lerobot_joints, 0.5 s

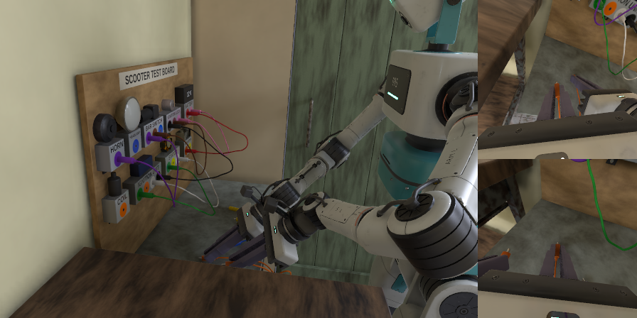R joints 39 -4 -73 67 -6 -58 65, 569 116 765, 72 20 -67, 27 -96 0, 12. L joints 52 57 -94 120 4 -53 117, 486 194 809, 70 -16 -70, 22 -88 42, 12. Torso joints 391. Base. Camera 372 908 1320, 15 -93 -33, -98 -17 3
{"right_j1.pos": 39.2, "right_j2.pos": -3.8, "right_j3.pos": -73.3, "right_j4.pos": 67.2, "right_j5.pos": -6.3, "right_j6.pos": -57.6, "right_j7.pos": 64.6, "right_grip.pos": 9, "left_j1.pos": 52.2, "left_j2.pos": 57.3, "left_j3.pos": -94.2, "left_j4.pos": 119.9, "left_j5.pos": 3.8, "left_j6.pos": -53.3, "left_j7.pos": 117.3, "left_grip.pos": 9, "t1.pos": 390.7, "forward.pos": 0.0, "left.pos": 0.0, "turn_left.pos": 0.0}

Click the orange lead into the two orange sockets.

{"right_j1.pos": 38.5, "right_j2.pos": 0.2, "right_j3.pos": -70.1, "right_j4.pos": 89.4, "right_j5.pos": -4.5, "right_j6.pos": -75.6, "right_j7.pos": 65.4, "right_grip.pos": 0, "left_j1.pos": 65.4, "left_j2.pos": 64.8, "left_j3.pos": -91.6, "left_j4.pos": 126.1, "left_j5.pos": 22.8, "left_j6.pos": -52.3, "left_j7.pos": 101.2, "left_grip.pos": 0, "t1.pos": 391.3, "forward.pos": 0.0, "left.pos": 0.0, "turn_left.pos": 0.0}
